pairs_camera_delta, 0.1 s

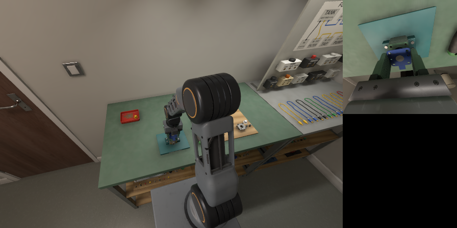R 7 114 752, 0 68 73, 97 -18 17, 48. Base. Head -15 47. Camera 715, 0 -68 -73

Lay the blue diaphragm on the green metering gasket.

position x=+0 y=+2 z=+2 grip=-8
